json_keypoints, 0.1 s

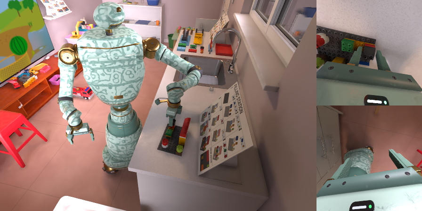R 362 -241 335, 0 0 -100, 0 -100 0, 110. L 452 284 479, 0 0 -100, -86 52 0, 42. Base. Camera 1136 42 1196, -75 17 -64, 22 98 1
{"right": {"points": [362.2, -241.5, 454.7, 362.2, -176.5, 334.7, 362.1, -306.5, 334.7]}, "left": {"points": [451.2, 283.9, 598.8, 425.3, 299.6, 478.7, 478.1, 267.9, 479.0]}, "base": [0.0, 0.0, 0.000]}

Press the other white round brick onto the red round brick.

{"right": {"points": [361.8, -241.5, 454.6, 361.8, -176.4, 334.6, 361.8, -306.4, 334.5]}, "left": {"points": [448.0, 287.3, 625.4, 421.9, 302.9, 505.3, 475.0, 271.6, 505.5]}, "base": [0.1, 0.0, 0.000]}
